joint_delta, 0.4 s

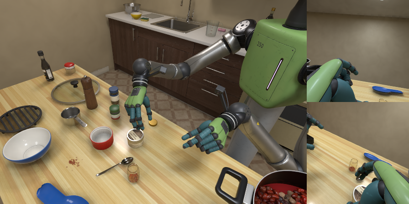R joints 50 13 -35 81 70 -72 -6, 600 39 106, -19 41 -89, 64 74 21, 62, tips 15 8 125, 24 85 126, 6 85 125, -10 40 66, -22 40 59. L joints 2 13 -24 136 -52 -69 89, 508 209 170, 89 -5 -45, -32 -76 -56, 46, tips 15 -5 125, 16 -89 126, 6 -43 74, -10 -40 66, -22 -39 60. Camera 694 518 581, -20 -76 -61, -97 23 2

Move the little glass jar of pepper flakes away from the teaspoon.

R484474443524309646921503t500498500i500501500m500501500r500501500l500500500 L497498500505501496499501t500500500i500501500m500500500r500500500l500500499
